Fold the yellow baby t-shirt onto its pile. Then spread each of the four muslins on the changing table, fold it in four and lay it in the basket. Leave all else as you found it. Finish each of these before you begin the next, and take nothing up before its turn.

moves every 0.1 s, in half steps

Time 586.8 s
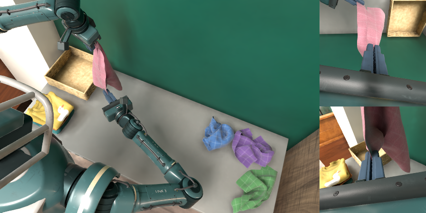C561 R459733398445511583583500556002e538730295 L452679407508598519420495560002e376645389

hold
hold
R514494496496492495500 L495504504501512502500
R529488492489486489500e544400507 L492508508502524504500
R534488492486486488500e543384508 L493508509502526504500
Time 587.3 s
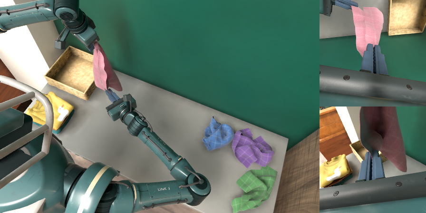C561 R463731397440517578579499561002e543720296 L451680408508598519428493569002e375646390

R528490495490488491500 L495506509501522502500
R523490497491490493500 L494506507501518502500
R523490497491490493500 L494506507501518502500e492502501
R523490499492490491500 L496506506503518503500
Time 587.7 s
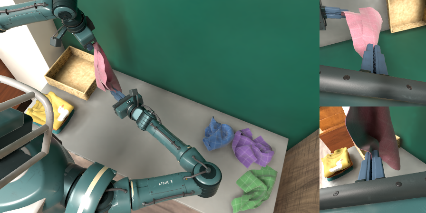C561 R468729396435525572574500567002e547698299 L450681410510598518439492579002e374648391

R525488498492490491500 L496506506503520503500
R528488499492492491500 L497508508501520502500
R530486500491490489500 L496510510501522502500
R534484499491488484500e469396513 L496510510502526504500
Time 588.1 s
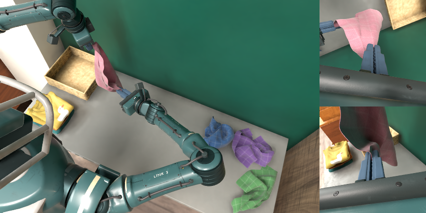C561 R474726396432534565569498572002e544674302 L449683411511598518452489587002e372649392

R539478499490486481500e469410504 L496512510504530505500
R541476500489488479500e477440497 L498516512504530505500
R539476501488488477500e483458492 L499518513504530505500
R538478503487488475500e483466496 L500518515502530504500
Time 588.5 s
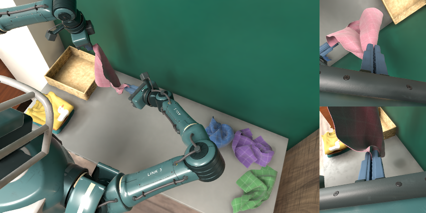C561 R482720395434550555561494579002e539659302 L449687414511598518474485595002e371652394

R539476505486488471500e479462502 L500520515502528504500
R539476505484488468500e473458509 L502520514503528503500
R537474506486490467500e471458514 L502520514504528505500
R534474509486490467500e470462517 L502522514504526505500
